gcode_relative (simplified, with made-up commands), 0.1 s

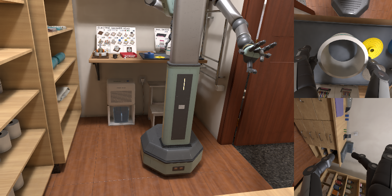R -693 -153 1045, -92 25 -29, -32 -6 95, 44, tips 0 -31 145, 23 102 129, 0 30 147, -23 102 129. L 475 -69 956, 0 0 -100, 0 100 0, 114, tips 0 67 145, 23 -85 141, 0 -65 147, -23 -88 141. Base. Camera -1508 470 1220, 92 -14 -37, -14 -99 4

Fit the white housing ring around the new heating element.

T1 G91 G1 X0.1 Y0.5 Z0.2 A0.0 B0.0 C0.0 S44.1
T2 G91 G1 X-0.1 Y25.4 Z10.9 A0.0 B0.0 C0.0 S99.4
T2 M100 (index) 0.0 1.2 0.6
